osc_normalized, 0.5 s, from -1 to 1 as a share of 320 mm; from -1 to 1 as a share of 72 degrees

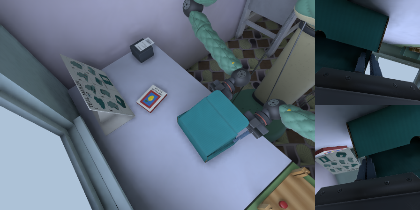R 628 -136 99, 95 -15 -27, 17 98 6, 2. L 656 70 101, 96 -13 -26, 12 99 -6, 14. Base. Camera 988 109 839, -21 -45 -87, -79 60 -12

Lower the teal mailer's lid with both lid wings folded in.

[-0.002, 0.002, 0.001, 0.000, 0.000, 0.000, 1.00, -0.023, 0.175, 0.066, 0.152, 0.185, -0.084, 0.75, 0.000, 0.000, 0.000]
